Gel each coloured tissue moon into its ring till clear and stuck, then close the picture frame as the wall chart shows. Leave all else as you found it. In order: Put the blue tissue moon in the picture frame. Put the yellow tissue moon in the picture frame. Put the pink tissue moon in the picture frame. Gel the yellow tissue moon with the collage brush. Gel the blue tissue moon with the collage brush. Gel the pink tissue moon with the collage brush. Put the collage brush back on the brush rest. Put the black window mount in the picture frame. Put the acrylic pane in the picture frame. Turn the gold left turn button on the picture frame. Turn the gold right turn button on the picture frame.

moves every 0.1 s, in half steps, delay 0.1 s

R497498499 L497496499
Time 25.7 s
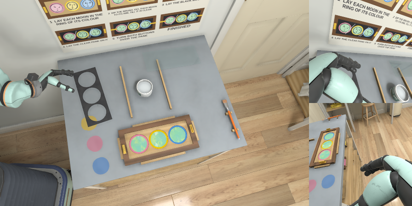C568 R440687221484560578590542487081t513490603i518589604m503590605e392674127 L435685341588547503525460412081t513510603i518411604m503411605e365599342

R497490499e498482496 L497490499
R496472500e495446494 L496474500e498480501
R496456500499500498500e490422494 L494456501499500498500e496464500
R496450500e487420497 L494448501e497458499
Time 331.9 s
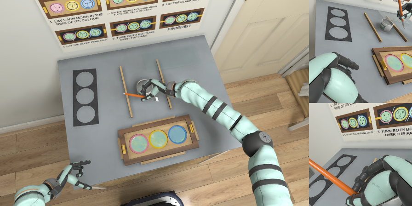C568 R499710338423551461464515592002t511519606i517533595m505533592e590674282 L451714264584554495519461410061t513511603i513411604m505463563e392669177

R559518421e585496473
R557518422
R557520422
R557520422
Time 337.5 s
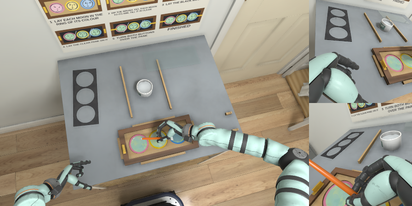C568 R514723301424551459462517591002t511519606i517533595m505534592e620675268 L451713264584554495519461410061t513511603i513411604m505463563e391669177

R542494522
R548502525
R547504523
R538508514
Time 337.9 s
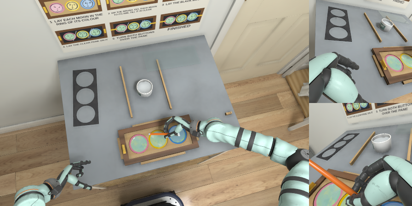C568 R523724307424551459462517591002t511519606i517533595m505534592e624674266 L451713264584554495519461410061t513511603i513411604m505463563e391669177

R528512506
R515510499
R506506495
R498502483
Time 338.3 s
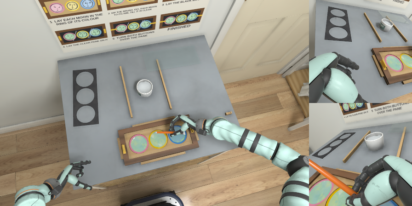C568 R527726308424551459462516591002t511519606i517533595m505534592e626677263 L451713264584554495519461410061t513511603i513411604m505463563e391669177

R492498475
R489496474
R484496477
R479498479
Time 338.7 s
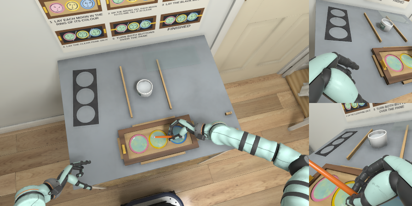C568 R525726302424551459462516591002t511519606i517533595m505534592e626675264 L451713264584554495519461410061t513511603i513411604m505463563e391669177

R476496483
R473496487
R472496494e481506512
R471496501e480520505
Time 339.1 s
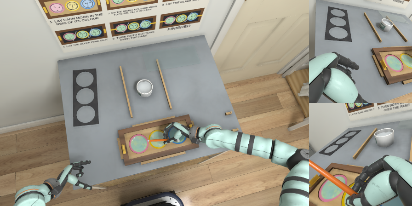C568 R519726300424551459462516591002t511519606i517533595m505534592e623673267 L451713264584554495519461410061t513511603i513411604m505463563e392669177

R473498504e479518506
R476498510e477510512
R478496515
R484494512
